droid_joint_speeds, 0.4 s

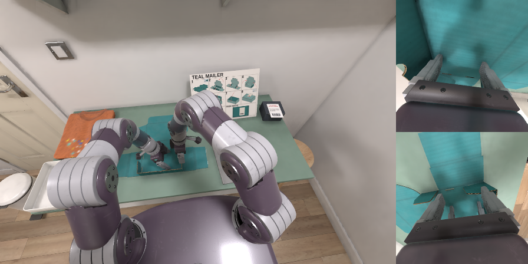R joints -27 40 36 77 1 28 -60, 428 1 79, -1 0 -100, -100 8 1, 86. L joints -4 38 61 58 45 31 -131, 437 83 19, -3 -36 -93, 100 -7 0, 88. Torso joints 753. Base. Head -10 54. Camera 8 -13 839, 57 -10 -81, -17 -98 0

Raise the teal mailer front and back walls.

[0.04, 0.12, -0.05, -0.12, 0.00, 0.05, -0.03, 0.08, 0.00, 0.00, 0.00, 0.00, 0.00, 0.00, 0.00, 0.06, 0.000, 0.000, 0.000, 0.000, 0.00, 0.00]
